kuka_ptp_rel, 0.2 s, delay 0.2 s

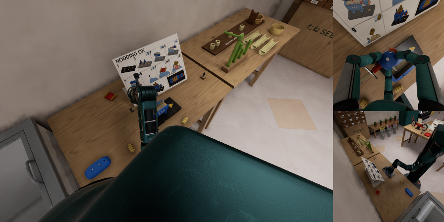R joints 59 20 110 26 -87 117, 359 -421 133, 7 -45 -89, -100 -6 -5, 40, tips 0 -27 151, 25 14 151, -25 14 151. Torso joints 667. Base. Head -64 58. Camera 61 -62 747, 23 -47 -85, -90 -44 0

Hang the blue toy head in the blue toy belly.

PTP_REL {A1 4.19, A2 4.70, A3 -6.19, A4 -0.07, A5 -4.32, A6 -4.37}
GRIP(24.8)
